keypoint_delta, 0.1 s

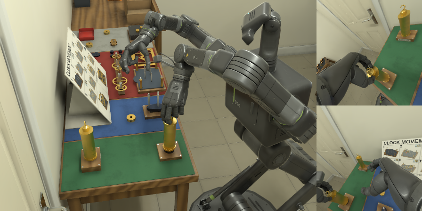R -81 707 1151, 16 64 -75, -98 0 -21, 62, tips 15 8 125, 24 85 126, 7 85 125, -10 40 66, -21 39 59. L 41 791 966, 0 100 0, 39 0 92, 27, tips 15 -26 124, 24 -69 125, 6 -68 125, -10 -41 66, -21 -39 59. Base. Camera 969, 0 61 79, 100 0 0

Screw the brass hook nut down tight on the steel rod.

R499500498505500502496500500t500500500i500500500m500500500r500500499l500500500 L498501500492500495511500503t500497500i500503500m500505500r500500499l500501500
